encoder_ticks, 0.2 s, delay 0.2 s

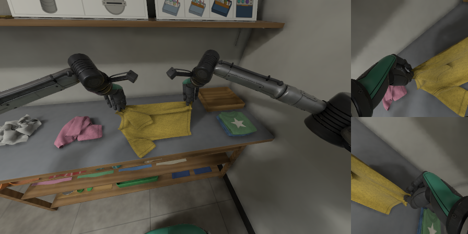R joints 89 45 -75 102 56 -77 54, 585 -139 972, -1 0 -100, 100 4 -1, 0, tips 16 32 123, 21 46 124, 5 45 124, -12 47 122, -28 49 109. L joints 90 47 -77 106 55 -80 60, 570 147 971, -1 0 -100, -100 -4 1, 0, tips 21 -52 120, 22 -65 125, 5 -39 121, -12 -51 122, -28 -52 109. Torso joints 227. Base. Head -9 34. Camera 151 -13 1283, 73 -12 -68, -15 -99 2
3061,2566,1196,3214,2687,1167,2663,0,16,32,123,21,46,124,5,45,124,-12,47,122,-28,49,109,3074,2588,1176,3258,2674,1136,2736,0,21,-52,120,22,-65,125,5,-39,121,-12,-51,122,-28,-52,109,227,0,0,2048,1950,2439

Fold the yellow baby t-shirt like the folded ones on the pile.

3059,2562,1195,3206,2682,1173,2661,0,19,64,109,19,28,114,5,38,119,-12,48,122,-28,49,109,3070,2585,1175,3250,2668,1142,2733,0,20,-73,107,20,-46,118,5,-38,120,-12,-51,122,-28,-52,109,227,0,0,2048,1948,2439
